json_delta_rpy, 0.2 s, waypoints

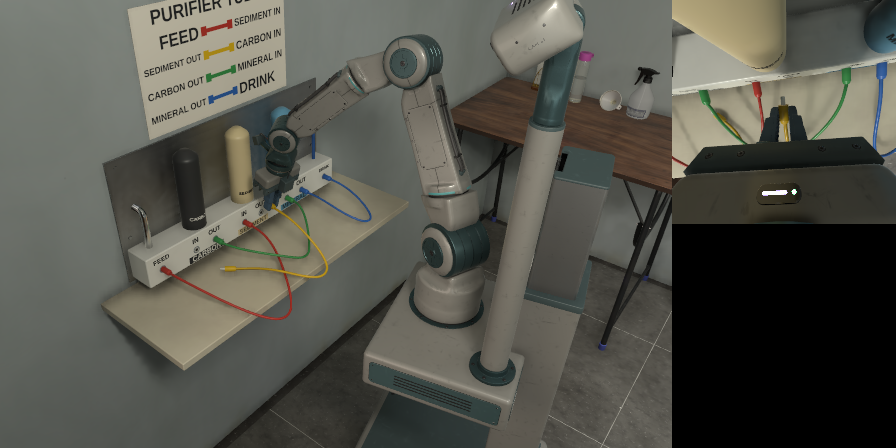R 553 -86 118, 27 -9 -96, -30 -95 0, 13. Base. Camera -137 1039 928, 34 -76 -55, -91 -42 1

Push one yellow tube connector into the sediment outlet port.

{"arm": {"position": {"x": 3.5, "y": -13.4, "z": -39.0}, "rotation": {"roll": 0.5, "pitch": 0.2, "yaw": 3.4}, "grip": 0.00}, "base": {"forward": -0.1, "left": 0.0, "turn_left": 0.0}}
